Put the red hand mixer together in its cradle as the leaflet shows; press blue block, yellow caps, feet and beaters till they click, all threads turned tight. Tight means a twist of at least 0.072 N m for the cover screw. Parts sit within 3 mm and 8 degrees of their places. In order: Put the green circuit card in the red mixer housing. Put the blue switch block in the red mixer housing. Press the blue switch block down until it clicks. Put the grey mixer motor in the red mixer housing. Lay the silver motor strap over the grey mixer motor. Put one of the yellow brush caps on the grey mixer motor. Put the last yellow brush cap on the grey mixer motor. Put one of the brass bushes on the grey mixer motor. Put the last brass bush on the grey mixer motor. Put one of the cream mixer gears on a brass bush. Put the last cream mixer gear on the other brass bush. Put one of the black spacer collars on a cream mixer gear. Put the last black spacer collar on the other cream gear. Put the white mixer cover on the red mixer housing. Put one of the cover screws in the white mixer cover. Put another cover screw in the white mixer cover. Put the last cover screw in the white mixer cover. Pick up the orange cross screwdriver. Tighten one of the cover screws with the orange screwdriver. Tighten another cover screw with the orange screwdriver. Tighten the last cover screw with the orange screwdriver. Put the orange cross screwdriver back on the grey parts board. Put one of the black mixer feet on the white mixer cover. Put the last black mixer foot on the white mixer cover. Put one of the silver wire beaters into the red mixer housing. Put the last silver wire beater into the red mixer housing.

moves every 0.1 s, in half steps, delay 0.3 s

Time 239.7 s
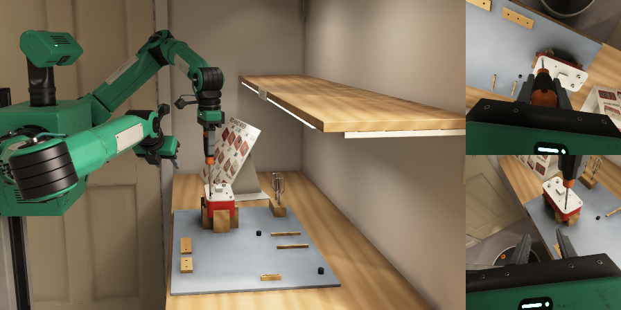C512 R450584603519565574597501475046e411554474 L479579630500600500451500587033e434499707

L497506502500484500500
L498508504501546502500
L499506506500594500500
L499504506498616501500
L501504504498620501500e536548533
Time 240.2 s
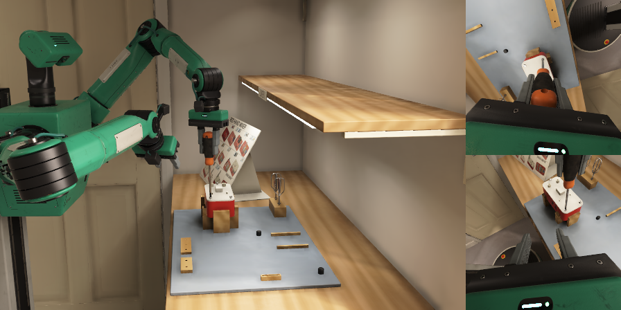C512 R450584603519565574597500475046e412554474 L479580629500600500412500547033e431495703

L501504504498622501500
L500504503500622500500
L500504503500624500500e530548521
L500504503498622501500
L500504503498622501500
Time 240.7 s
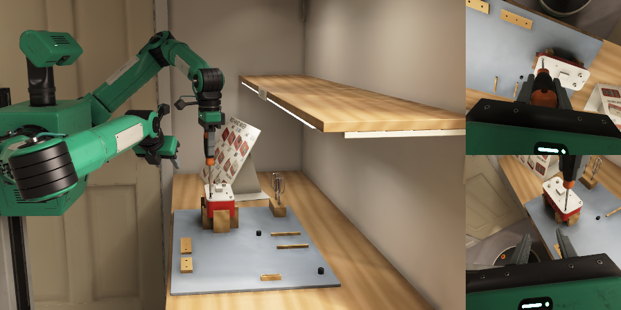C512 R450584603519565574597500474046e412554474 L480580630500600500498500600033e439507712

L498504501498620501500e525544511
L500504500498622501500
L497504500498620501500
L498504501498622501500e520540508
L498504501498622501500
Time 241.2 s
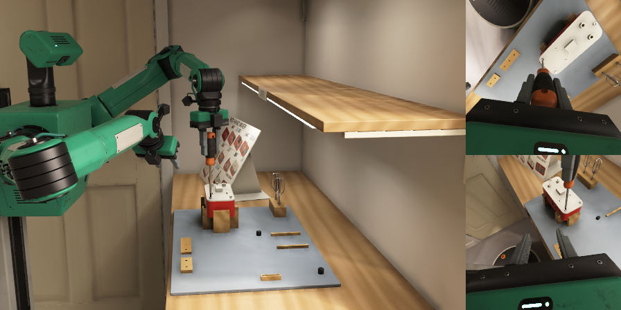C512 R450584603519565574597500474046e412554474 L480580630501600501589499545033e445518715

L497504500498620501500
L497504500500620503500e517536503
L496504501500620503500
L496504501498622501500
L496504501498622501500e515538504
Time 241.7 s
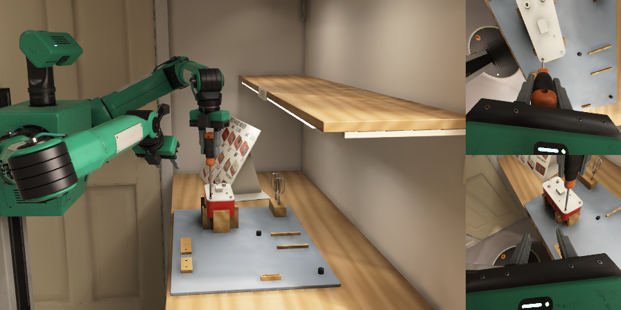C512 R450584603519565574597500475046e411554474 L480580629501600501579500439033e450527717

L497504502500620503500
L497504502500622503500
L495504503498612501500e510530503
L497504502498572501500
L497504502
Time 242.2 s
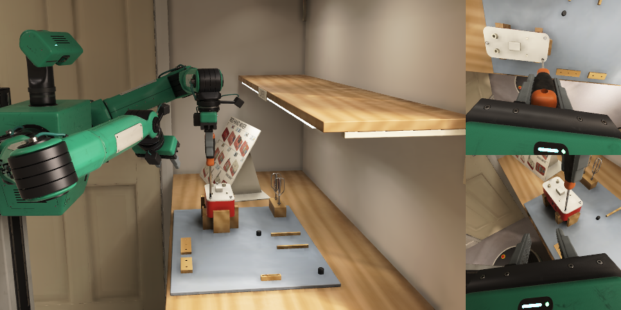C512 R450584603519565574597501475046e411554474 L480580629501600501469501405033e453535717

hold
hold
L498498501498492501500
L500492503498476501500
L500490503500438500500
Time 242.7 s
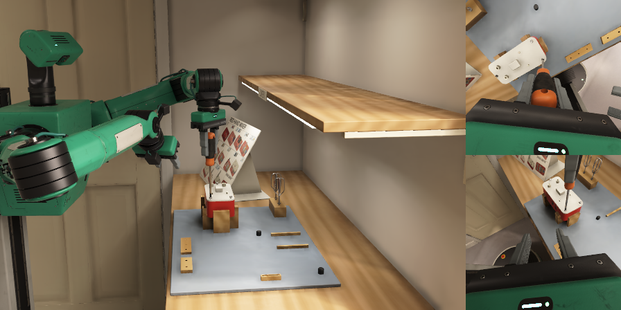C512 R450584603519565574597500475046e411553474 L480580629501600501441501419033e453537718

L498494504500402500500e492476499
L498496501499388498500
L500496503499384498500
L498498504500384500500e489472498
L499500506500382500500
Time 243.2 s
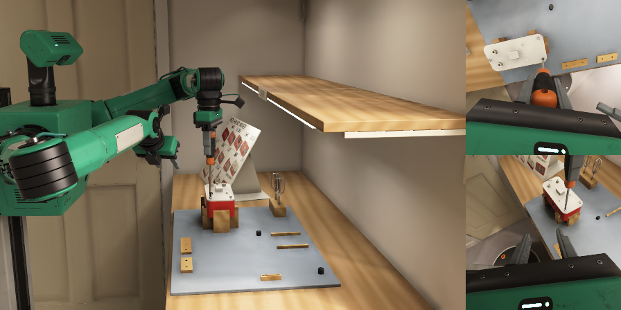C512 R451584603519565574597501475046e411554474 L480579629500600500492500400033e452532718

L498498504500382500500
L498496504500382500500e487468495
L498496504502384499500
L497498502500382497500
L497498502500382497500e484468492
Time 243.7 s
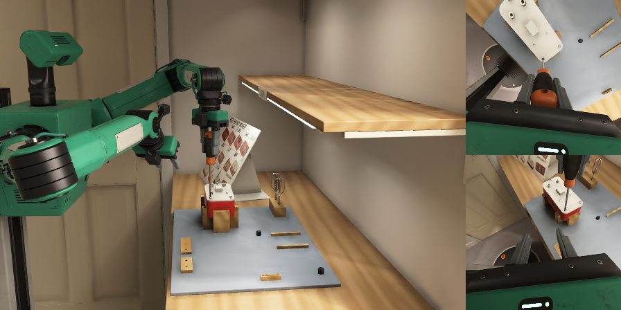C512 R451584603519565574597501475046e411554474 L480579630500600500590500457033e448524717

L498498504500382500500
L497498502500384500500e482464488
L495498503499384498500
L495496503500384497500
L495496503500384500500e478462479
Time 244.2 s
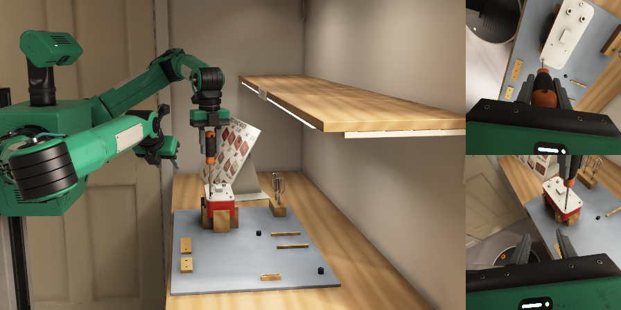C512 R450584603519565574597501475046e411554474 L480579630500600500586500552033e443515715

L497498502500382500500
L498498501502382499500
L497498502502384499500e476460470
L497498502500384500500
L497496502500382500500
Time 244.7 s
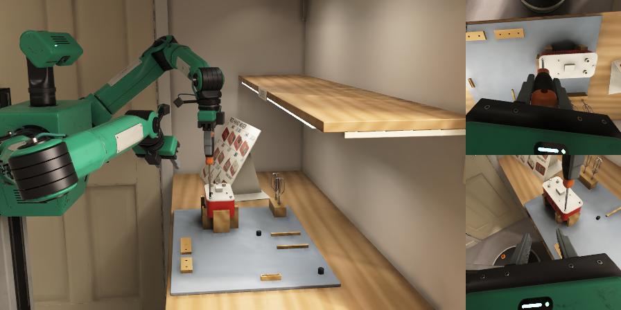C512 R450584603519565574597501475046e411554474 L480579630500600500493500600033e437504710

L496498501500392500500e472462461
L498502501500432500500
L498508501500484500500
L498508504500546500500
L498504504500594500500
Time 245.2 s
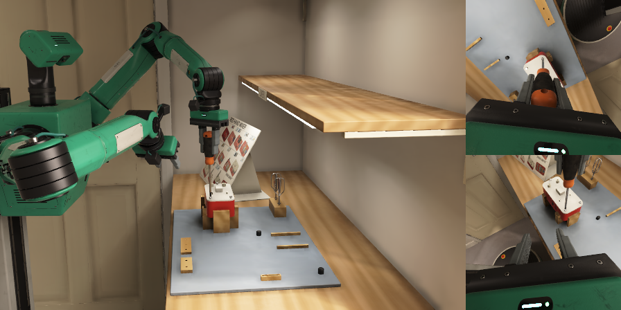C512 R450584603519565574597501475046e412553474 L479579630500600500411500545033e429494702

L499504506498616501500
L499504506498622501500
L500504503498622501500e533548526
L500504503500620500500
L498504501500622500500
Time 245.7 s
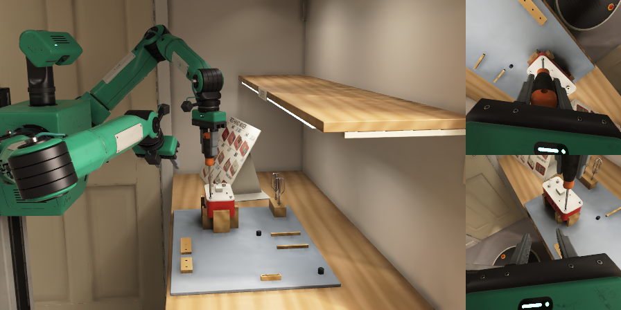C512 R451584603519565574597501474046e412553474 L480580630501600500467500594033e436503709

L500504503498622501500
L500504503498622501500e527546517
L500504503498622501500
L498504501498620501500
L498504501500622503500e521544509
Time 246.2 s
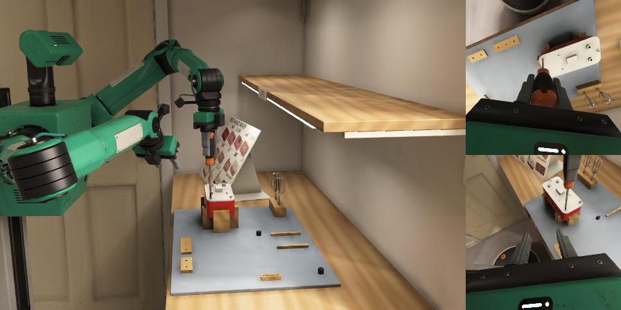C512 R450584603519565574597500474046e412554474 L480580630501600501561499579033e443514715

L498504501500622503500
L498504501498620501500e519540506
L497504502498620501500
L497504502498622501500
L497504502498622501500e517538503
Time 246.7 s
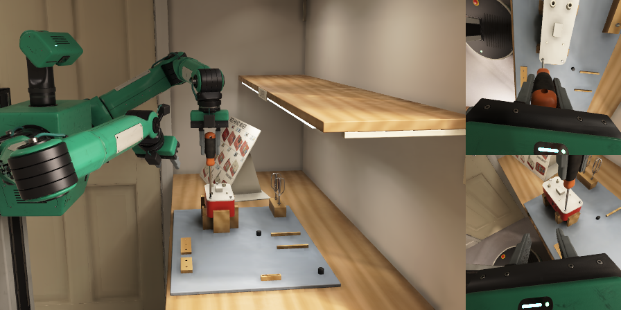C512 R450584603519565574597501474046e411554474 L480580630501600501598499479033e448523717

L497504502500622503500
L496504501500622503500e514534500
L497504502498622501500
L497504502498622501500
L497504502498612501500e510530500
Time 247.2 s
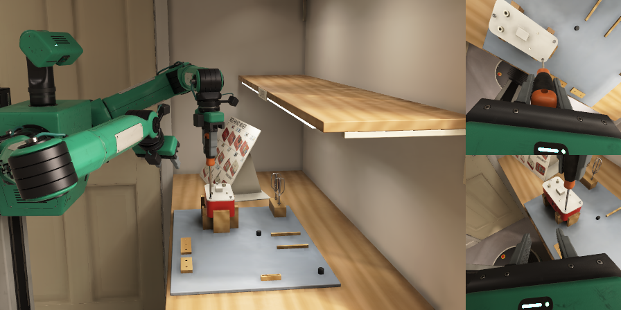C512 R450584603519565574597500475046e411554474 L480580629501600500524500403033e452532718

L497504502498572501500
L497504502500526500500
hold
hold
L500498503498492501500
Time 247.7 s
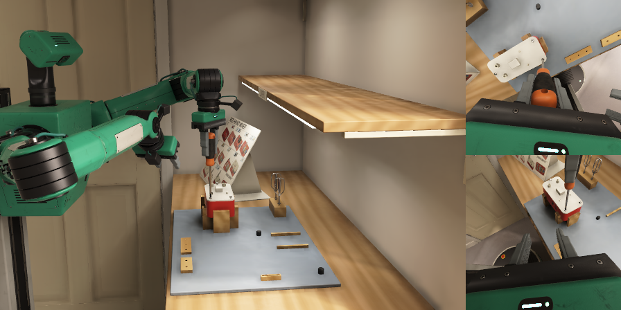C512 R450584603519565574597500475046e411554474 L480580630501600500441501419033e453537718

L500492503498476501500
L500492503500438500500
L498494501500402500500e493478497
L498496501499386498500
L500498503499384498500
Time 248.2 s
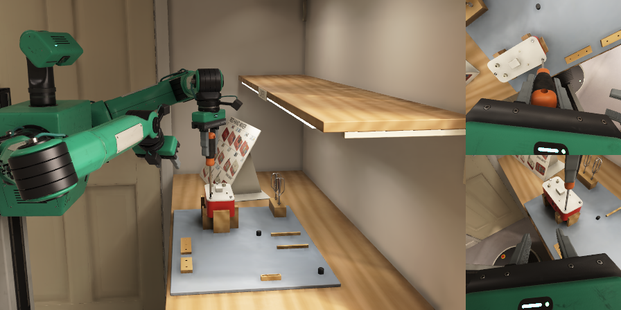C512 R451584603519565574597501475046e411554474 L480579630500600500453500412033e453535718

L500498503500384500500e489472498
L500498503500382500500
L498496504500382500500
L498498504500384500500e487468495
L498498504502382499500
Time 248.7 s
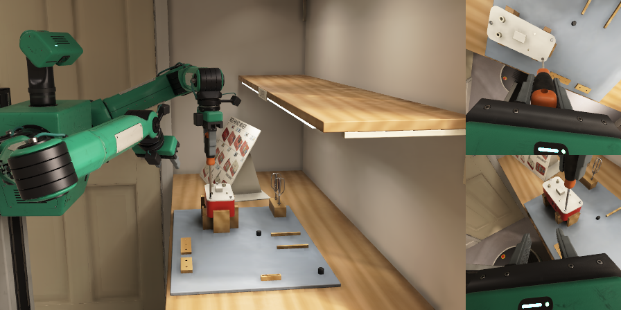C512 R451584603519565574597501475046e411554474 L480579629500600500554500416033e450528717

L498496504500382497500
L495498503499384498500e484468494
L496498505500382500500
L498498504500382500500
L497498502502382499500e481464484
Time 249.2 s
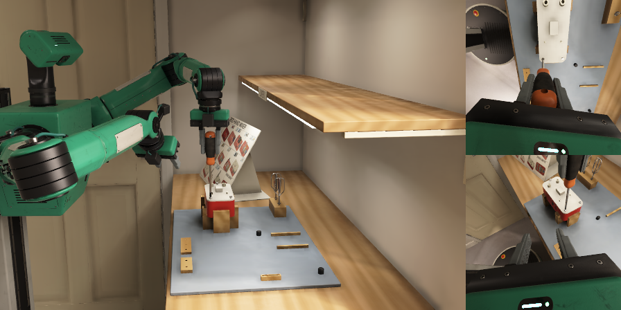C512 R450584603519565574597501475046e411554474 L480579630500600500600499510033e445518716

L495498503502384499500
L497496502500384497500
L497496502499382498500e477460477
L497498502500382500500
L497498502500384500500
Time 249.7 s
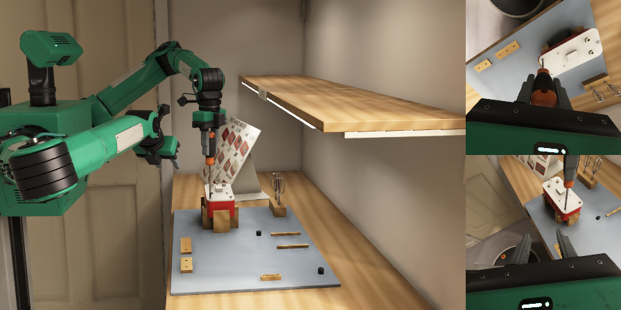C512 R450584603519565574597501475046e411554474 L480579630500600500537500593033e440509713

L496498501502384499500e474458467
L497496502502384499500
L496498501500390500500
L497504502500430500500
L500508503500484500500
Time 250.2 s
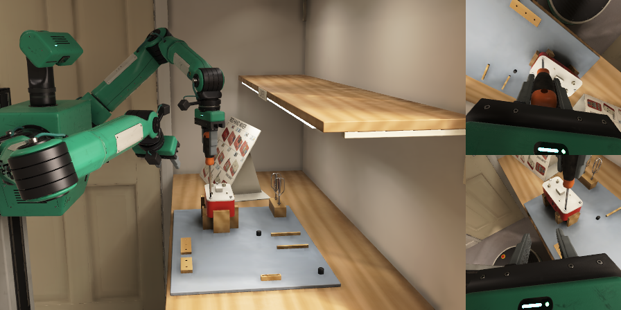C512 R451584603519565574597501475046e412553474 L480579630500600500434500575033e432497705

L498506504500546500500
L498506504500594500500e529536526
L499506506498618501500
L501506504498622501500
L500506503498622501500e534550527
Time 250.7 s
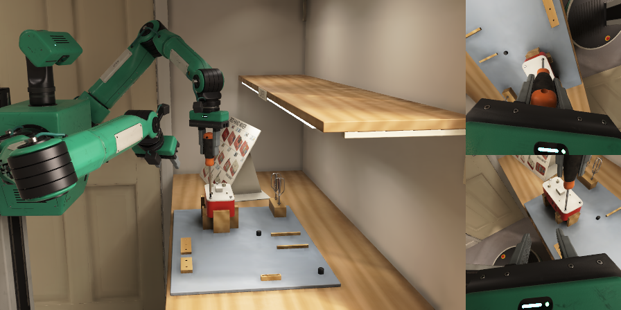C512 R450584603519565574597500475046e412554474 L479580630501600500422500562033e433497705

L500506503498622501500
L498506501500622500500
L498506501498620501500e529546516
L500506503498622501500
L500506503498622501500
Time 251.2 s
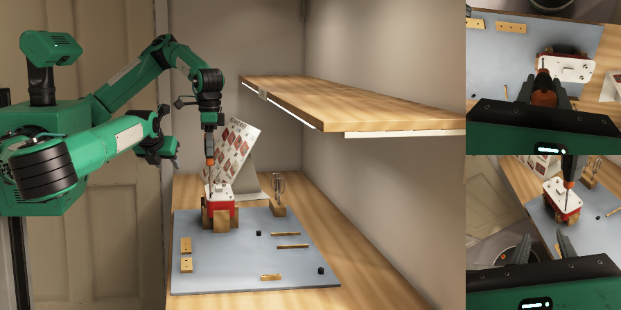C512 R450584603519565574597500474046e412554474 L480580630501600500521499598033e440509713

L498506501498622501500e525546511
L498506501498622501500
L498506501498622501500
L498506501498622501500e519540506
L498506501500622503500
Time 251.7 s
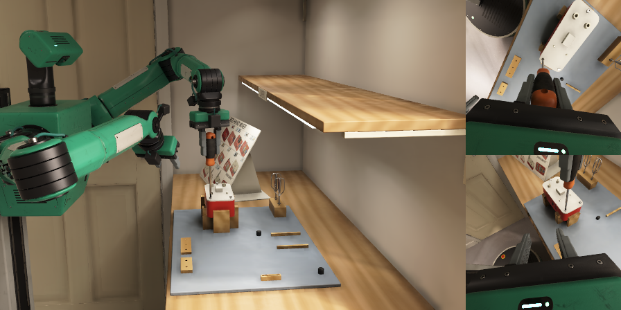C512 R450584603519565574597500474046e412554474 L480580630501600500597499523033e446520716

L498506501498620501500
L498506501498622501500e517538503
L497506502498622501500
L496506501498622501500
L497506502498622501500e513534501
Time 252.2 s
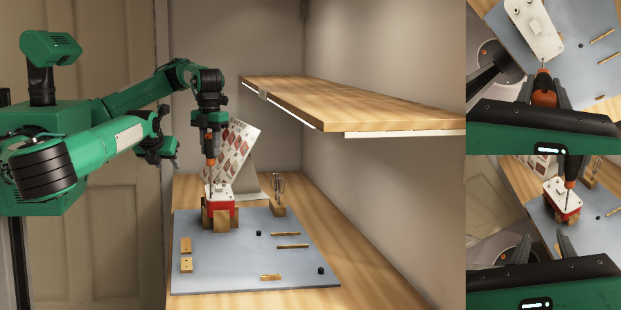C512 R450584603519565574597500475046e412554474 L480580629501600500564500423033e450529717

L497506502498622501500
L497506502498612501500
L498506501498572501500
L498506501498528501500
hold
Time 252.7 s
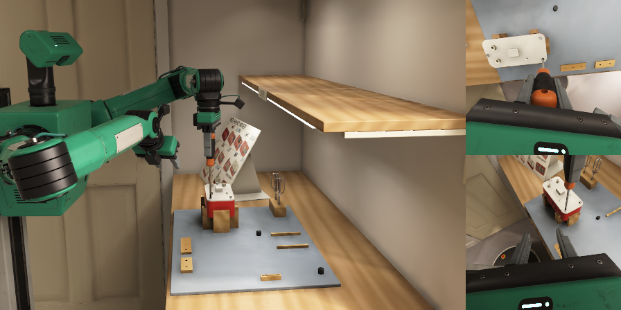C512 R450584603519565574597500475046e412554474 L480580629501600501451501413033e453536718

hold
L498500501498492501500
L500494503498476501500
L498492501500438500500e494482499
L498494501499402498500e490472500
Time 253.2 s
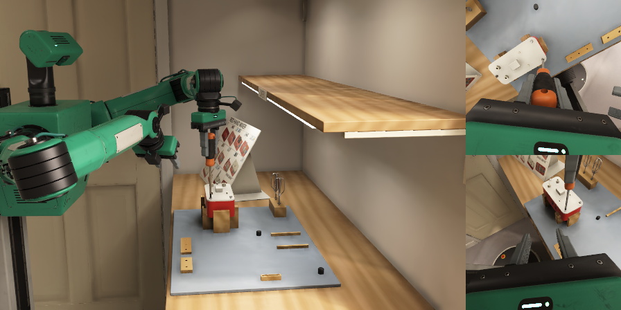C512 R450584603519565574597500475046e412554474 L480580629501600501441501419033e453537718

L498496501499388498500
L498498504500382500500
L501498504500382500500e490472497
L500498503499384498500
L498496504500382497500
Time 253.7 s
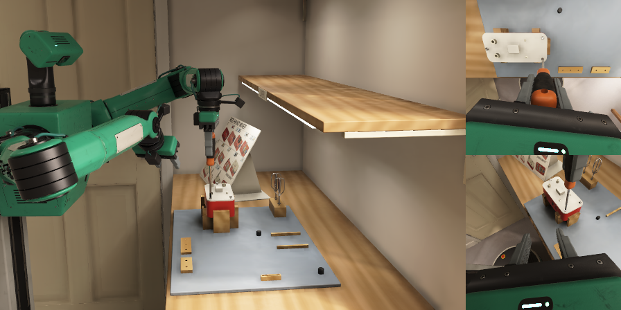C512 R450584603519565574597500475046e411554474 L480579629500600500513500401033e451531717

L498498504500384500500e487470495
L498498504500382500500
L498496504500382500500
L497498502502384499500e485466489
L497498502502384499500
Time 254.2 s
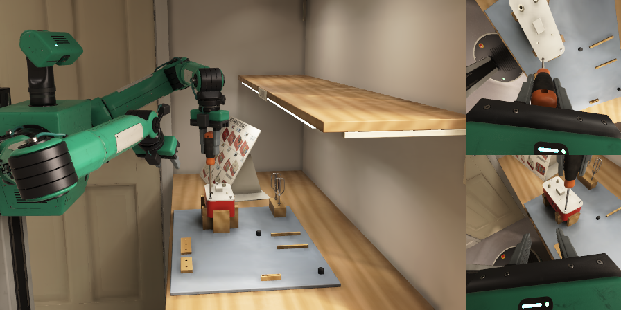C512 R450584603519565574597501475046e411554474 L480580630500600500594500466033e447522717

L497496502499384498500
L498498504499382498500e481464487
L496498505500382500500
L497498502502382499500
L496498501502382499500e478460476
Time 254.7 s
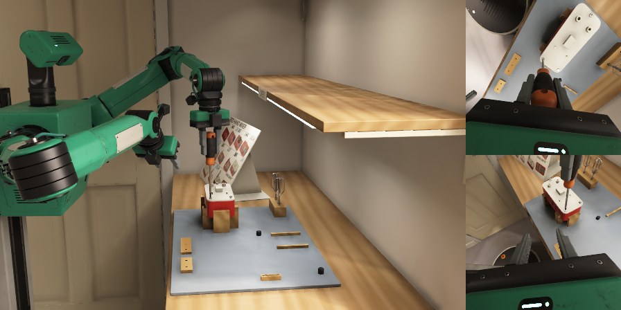C512 R450584603519565574597501475046e411554474 L480579630500600500573500568033e442513714

L497498502500384500500
L497496502500384500500
L497498502502382499500e471458467
L497498502502382499500
L496498501502392499500
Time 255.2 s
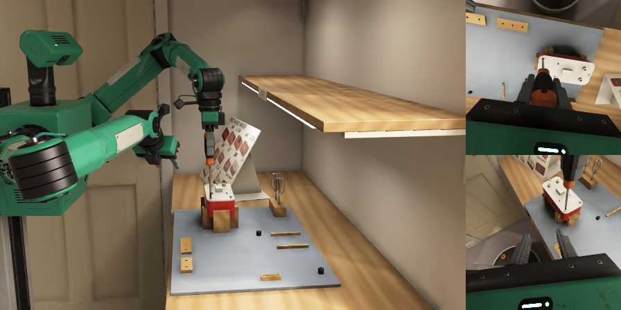C512 R450584603519565574597501475046e411554474 L480580630500600500462500592033e436502709

L497502502500432500500
L500506503500484500500
L498508504498546501500
L499508506498596501500e530538528
L501506504498618501500
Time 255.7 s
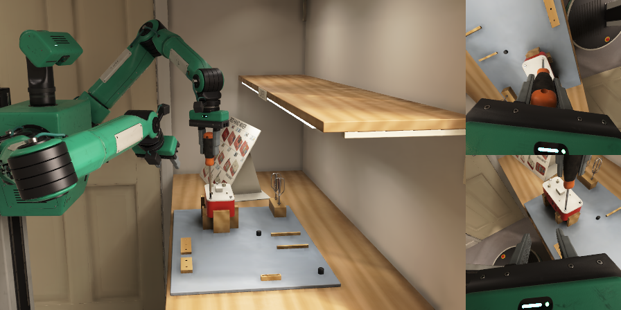C512 R450584603519565574597500475046e412554474 L480580630500600500409500542033e430494702

L500506503500622500500
L500506503500620500500
L500506503498620501500e532548524
L500506503498622501500
L500506503498622501500
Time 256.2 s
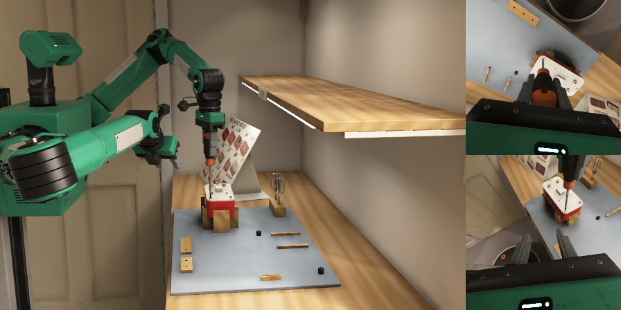C512 R450584603519565574597500474046e412554474 L480580630500600501477499597033e438505710

L500506503498622501500e527546517
L500506503498622501500
L498506501498622501500
L498506501498622501500e523544508
L498506501498622501500
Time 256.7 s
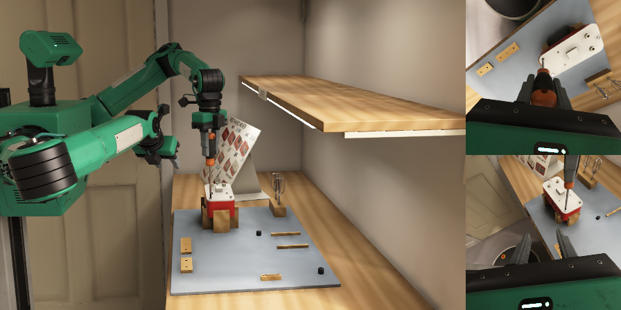C512 R450584603519565574597500474046e412554474 L480580630500600500577499563033e444516715

L498506501498622501500
L498506501498622501500e519540506
L498506501498622501500
L498506501498622501500
L498506501498622501500e514538502
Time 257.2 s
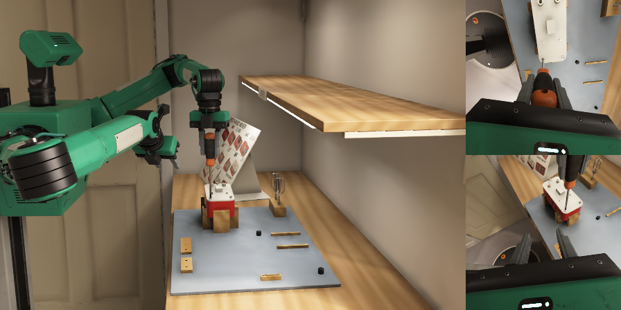C512 R450584603519565574597500475046e412554474 L480580629501600501591500458033e449525717

L497506502498622501500
L497506502498622501500
L497506502498622501500e512534503
L497506502498612501500
L498506501498572501500
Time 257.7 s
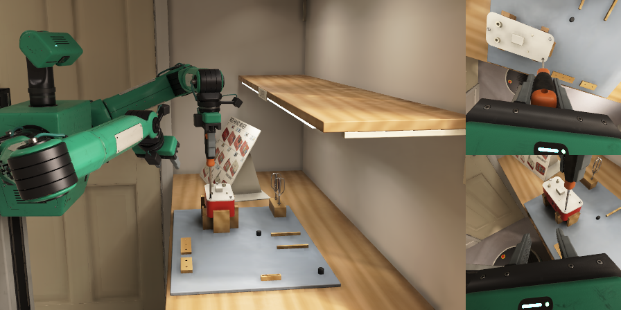C512 R450584603519565574597500474046e411554474 L480580629501600501502501400033e452534717

hold
hold
L498506501497502500500
hold
L498506501497500500500
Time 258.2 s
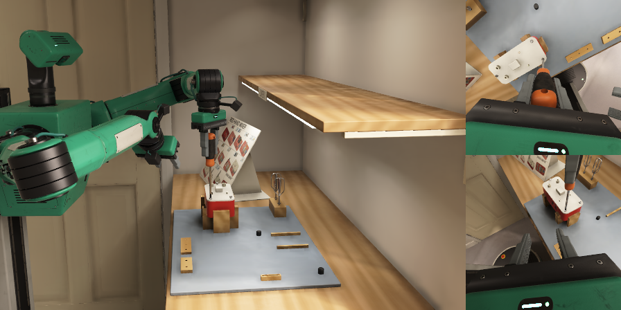C512 R450584603519565574597500475046e412554474 L480580629500600501441501419033e454537717

L498500501498492501500
L500496503498476501500
L500494503497438500500e494484502
L498494501499402498500
L498494501500388497500
L498498501499384498500e490472497
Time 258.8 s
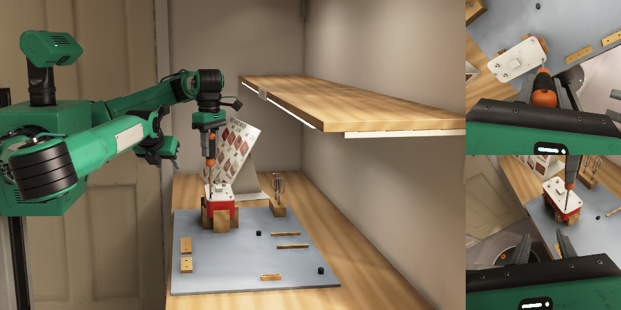C512 R451584603519565574597501474046e411554474 L480580629500600501453500412033e453535718

L500498503499382498500
L500498503500384500500
L500498503500384500500e488472497
L498498504499384498500
L498498504500382497500
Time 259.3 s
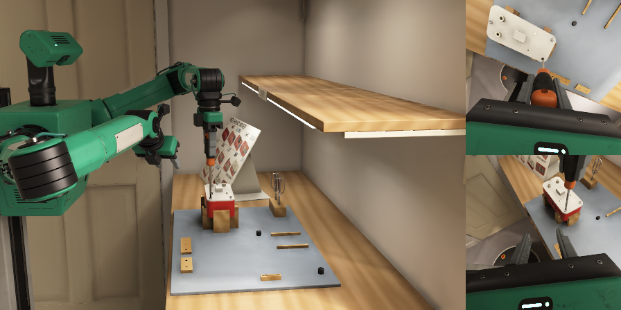C512 R450584603519565574597500475046e411554474 L480580629500600500554500416033e450528717

L498498504500384500500e486468490
L498498504500384500500
L498496504500382500500
L497496502502382499500e484464487
L497498502500382497500
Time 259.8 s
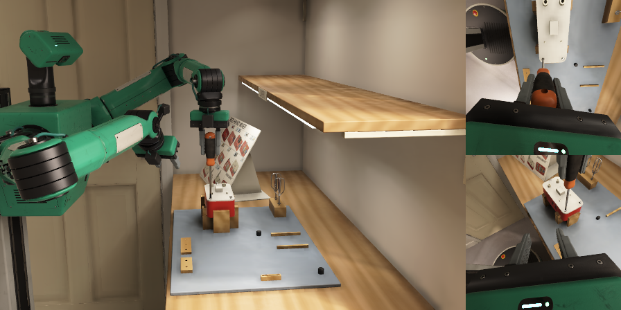C512 R451584603519565574597501475046e411554474 L480580630500600500600500509033e446519716

L495498503500382497500e478460483
L495498503500382500500
L497498502500384500500
L498498504500384500500e474460474
L497498502502382499500
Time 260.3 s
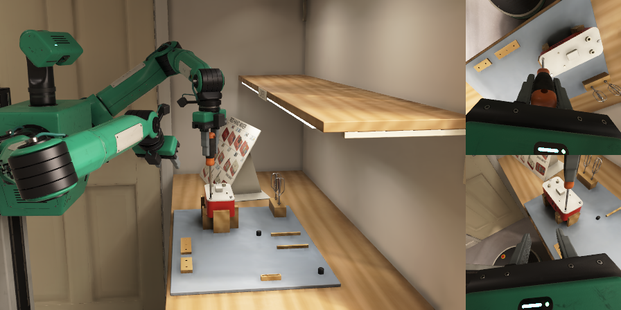C512 R450584603519565574597501475046e411554474 L480580630501600500536500593033e440508713

L496496501502384499500
L497498502502384499500
L497498502502392499500
L497498502500432500500
L498498504500476500500
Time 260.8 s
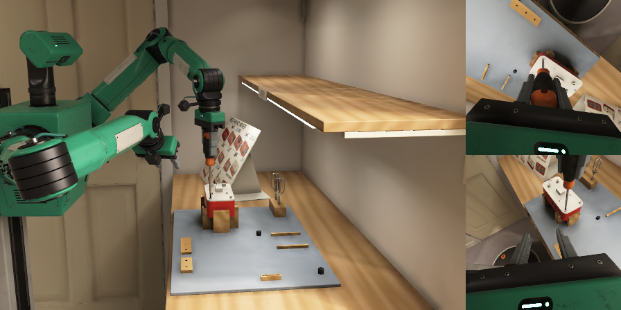C512 R450584603519565574597501475046e411554474 L480580630500600500434500575033e432497705

L498498504500496500500
hold
hold
L497504502
L497508502500508500500
